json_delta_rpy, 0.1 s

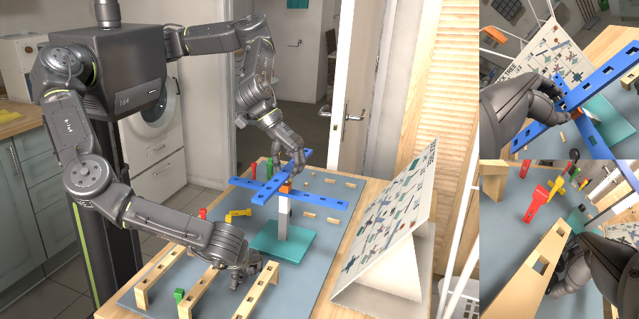R 548 -206 847, 0 0 -100, -1 100 0, 26, tips 13 12 91, 13 66 91, 5 36 63, -8 34 56, -18 33 50. L 588 -38 1062, 0 0 -100, -100 3 0, 23, tips 12 -20 105, 20 -56 105, 5 -56 106, -8 -36 47, -18 -35 43. Base. Camera 860 -811 1476, -41 80 -43, 89 45 -2

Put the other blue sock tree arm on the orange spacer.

{"right": {"grip": 0.32}, "left": {"position": {"x": 0.0, "y": -0.2, "z": -5.5}, "grip": 0.10}}
